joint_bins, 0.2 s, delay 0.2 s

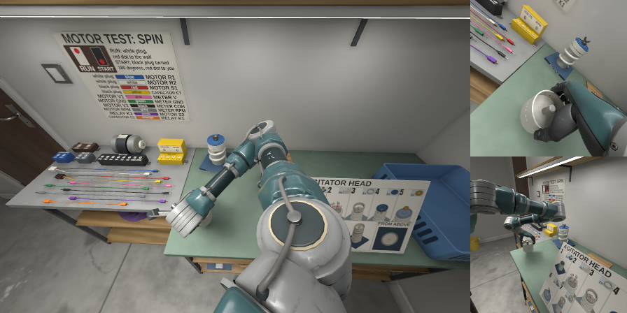R joints 65 57 -101 133 32 -105 138, 374 -217 101, 0 -1 -100, 55 -83 1, 81, tips 16 1 125, 21 98 125, 4 97 125, -13 91 122, -27 92 108. Torso joints 769. Base. Head -55 45. Camera 100 -71 693, 40 -58 -71, -82 -57 0

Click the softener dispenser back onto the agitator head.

140 149 139 123 140 140 100 176 127 128 128 128 127 128 128 128 128 128 128 128 128 128 128 128 128 128 128 128 128
